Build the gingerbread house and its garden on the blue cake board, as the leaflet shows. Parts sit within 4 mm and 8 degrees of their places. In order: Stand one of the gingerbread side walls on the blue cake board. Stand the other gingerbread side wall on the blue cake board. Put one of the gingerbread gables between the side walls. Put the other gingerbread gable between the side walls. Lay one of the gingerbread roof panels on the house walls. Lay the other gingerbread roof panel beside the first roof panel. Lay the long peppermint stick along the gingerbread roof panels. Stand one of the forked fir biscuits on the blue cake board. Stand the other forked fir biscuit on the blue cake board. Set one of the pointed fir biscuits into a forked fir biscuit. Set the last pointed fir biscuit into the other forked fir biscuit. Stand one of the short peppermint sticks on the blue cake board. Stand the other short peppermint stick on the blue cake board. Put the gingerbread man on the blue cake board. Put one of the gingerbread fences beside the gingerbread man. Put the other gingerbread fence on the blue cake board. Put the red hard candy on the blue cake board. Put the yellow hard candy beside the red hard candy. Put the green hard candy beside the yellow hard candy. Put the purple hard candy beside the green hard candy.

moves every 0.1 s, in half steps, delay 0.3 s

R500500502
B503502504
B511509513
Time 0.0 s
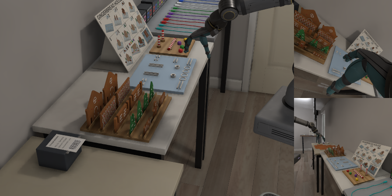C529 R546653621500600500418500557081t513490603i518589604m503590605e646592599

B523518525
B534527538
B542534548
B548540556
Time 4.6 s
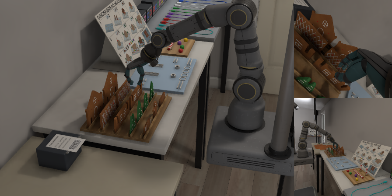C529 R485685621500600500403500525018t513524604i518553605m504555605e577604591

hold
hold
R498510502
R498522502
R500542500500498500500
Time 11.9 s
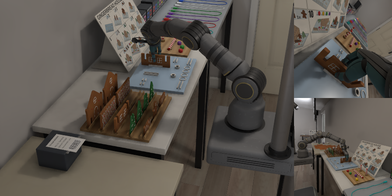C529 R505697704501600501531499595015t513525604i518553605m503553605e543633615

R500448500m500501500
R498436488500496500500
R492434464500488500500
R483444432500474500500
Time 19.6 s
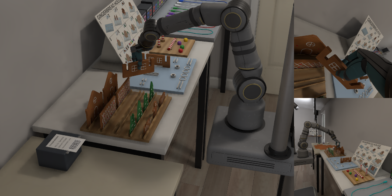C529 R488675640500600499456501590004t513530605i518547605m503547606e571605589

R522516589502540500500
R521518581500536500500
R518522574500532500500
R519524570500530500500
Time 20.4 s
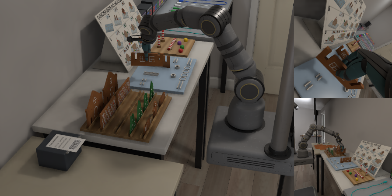C529 R496681672500600499503501600004t513530605i518547605m503547606e555613596

R508548526
R504538511
R502520502500502500500
hold
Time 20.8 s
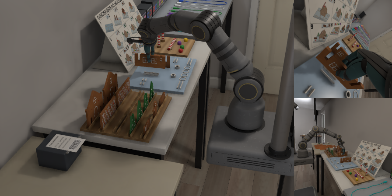C529 R499688682500600500518500598004t513530605i518547605m503547606e549619601

hold
hold
hold
hold
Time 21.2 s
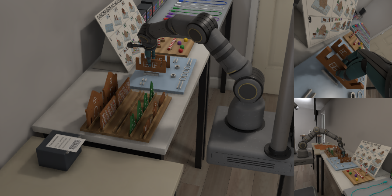C529 R500693683500600499521501598004t513530605i518547605m503547606e547621602

R500502500500500498500
R500506498498502498500
R500512498
R500514498496502497500
R500516500
R500516500
hold
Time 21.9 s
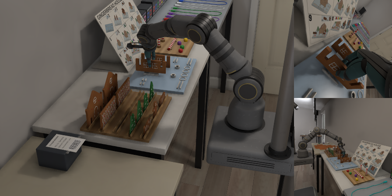C529 R500694683502600499522501598004t513530605i518547605m503547606e546621602

hold
R500500500
Rt501508497i499496499m500496498
hold
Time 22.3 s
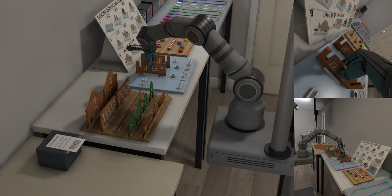C529 R500697682503600498522502598004t513530605i518547605m503547606e545623603

Rt501506498i500497499m500497498
Rt500502500i500499500m500499500
Rt500499500i500500499m500501500
Rt500499500i500501499m500502500
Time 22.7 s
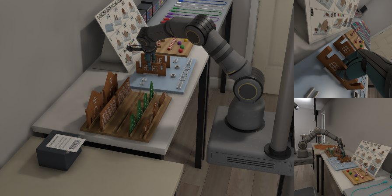C529 R500697682502600498522502598004t513530604i517547605m503547605e545623603

Rt500498500i500502500m500502500
Rt500498500i500503500m500503500
Rt500497500i500503500m500503500
Rt500498500i500503500m500504500
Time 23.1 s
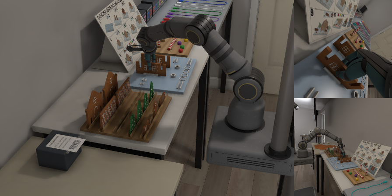C529 R500697682502600498522502598007t513528605i518548605m503548606e545623603

Rt500499500
hold
R500498500t500498500i500503500m500502500
R500490500t500497500i500503500m500503500
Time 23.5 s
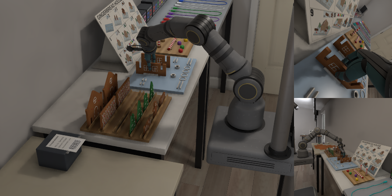C529 R500697682502600498522502598013t512526605i518551605m503551605e545623603

R500478500t500498500m500502500
R500458500t500498500i500502500m500502500
R498442500
R491432490502492498500
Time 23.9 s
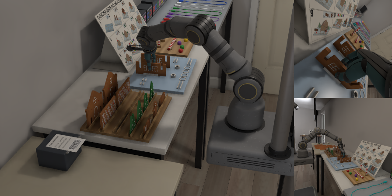C529 R500696682502600498522502598018t512524605i518554605m503555606e545622603

R483430479502482498500
R471440465503470496500
R465454454503462496500
R460468449503458494500
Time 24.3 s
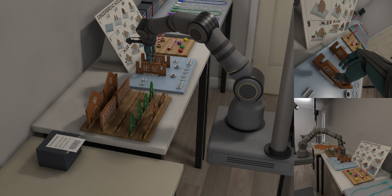C529 R499687682503600498520501598021t512523605i518556605m503556606e548620602

R460474447503456494500
R460478447503456494500
R458480446503454496500
R458482446503454496500
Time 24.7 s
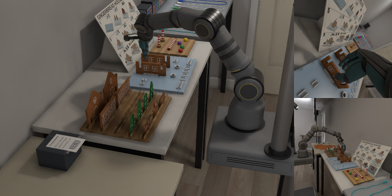C529 R493679674505600501497499600021t512523605i518556605m503556606e552615598

R458484448503456496500
R460484449503456494500
R458486446503456494500
R458486446503454494500
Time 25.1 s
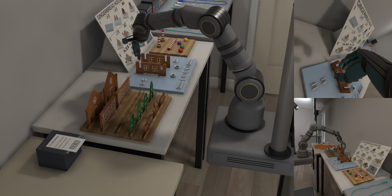C529 R486675664507600505470497595021t512523605i518556605m503556606e556612595

R458488446503456496500
R460488447503456496500
R460488449503456496500
R460488449503456496500
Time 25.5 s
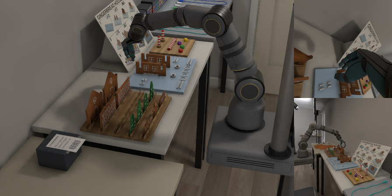C529 R478673655509599509445497584021t512523605i518556605m503556606e558611593

R460490449503456496500
R460490447503454494500
R460492447503454494500
R460494449503456494500
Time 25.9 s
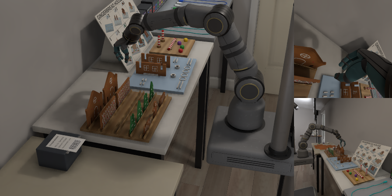C529 R471671646508599514425497566021t512523605i518556605m503556606e559610593

R461496451503458496500
R465500456503462496500
R470502463502468498500
R480510474500478498500
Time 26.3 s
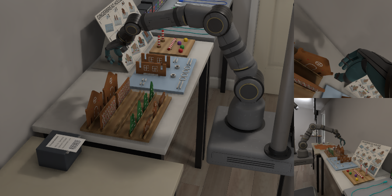C529 R464669637507598518410499543021t512523605i518556605m503556606e559610593

R490516488500488500500
R497514495
hold
hold
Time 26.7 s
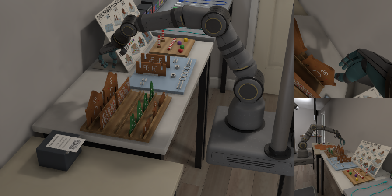C529 R459670631505598520403500526021t512523605i518556605m503556606e557611594

hold
R500506502
R500516502
R500534502
R502546500t501502500i500498500m500498500
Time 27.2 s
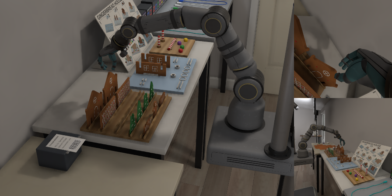C529 R459672630505598520403500525021t512523605i518556605m503556606e557612594

R500552500t501505499m501498499
R500552500t500503500i500499500m500497500
R500542500t500505500i500496500m500495500
R502530502i500496500
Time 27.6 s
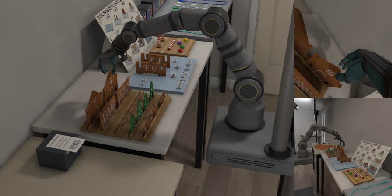C529 R459678630505598520403500525019t513523605i518555605m503555606e556612595

Rt500504500i500496500m500495500
R500506502t500504500i500495500m500494500
Rt500504500m500494500
Rt500499500i500495500m500499500
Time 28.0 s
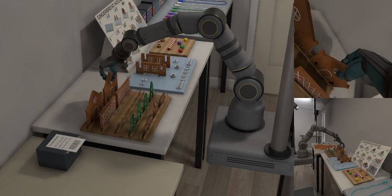C529 R459685630505598520403500525010t513528604i518551605m503550605e554613595

Rt500502499i500499500m500498499
R502498502t501507498i500497499m500497499
R502490502t501510497m500497498
R502480502i500497498
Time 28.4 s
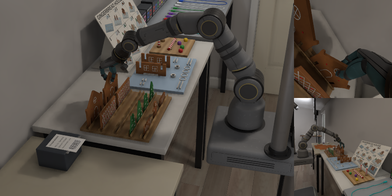C529 R459685630505598520403500525006t513529605i518547606m503547606e554614595

R500460502i499496498m501496498
R503444507t500507498
R512428526
R524424551
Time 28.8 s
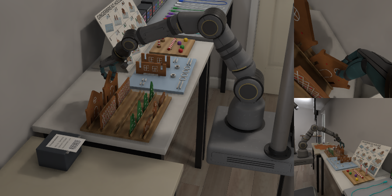C529 R459683630505598520403500525004t513531604i518548605m503547605e554613595

R537434581498498500500
R546448599
R551464610500498500500
R552474614500498500500
